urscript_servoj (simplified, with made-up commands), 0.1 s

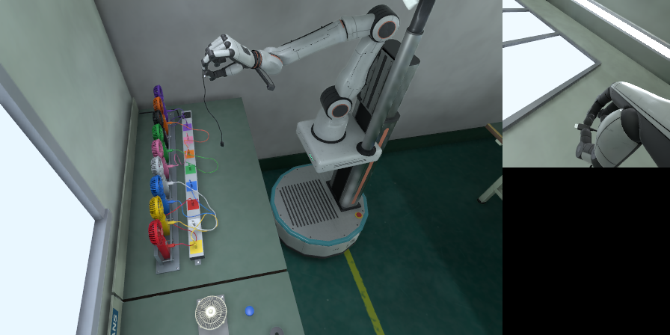R joints 6 -22 133 -14 -56 26, 630 53 570, 97 9 -24, 20 32 93, 0, tips 25 54 153, 27 82 157, 10 64 89, -15 61 79, -31 60 72. Torso joints 479. Base. Camera 688 956 1137, -15 -62 -77, -97 25 -1
servoj([0.1132, -0.3822, 2.3265, -0.2481, -0.9836, 0.4571])
rq_move(255)
set_thumb([0.025, 0.054, 0.153])
set_index([0.027, 0.082, 0.157])
set_middle([0.010, 0.064, 0.089])
set_ring([-0.015, 0.061, 0.079])
set_little([-0.031, 0.060, 0.072])
set_torso([0.479])
set_base([0.000, 0.000, 0.0000])

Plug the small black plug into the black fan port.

servoj([0.1304, -0.3771, 2.3296, -0.0493, -0.9972, 0.3884])
set_thumb([0.027, 0.067, 0.148])
set_index([0.029, 0.069, 0.150])
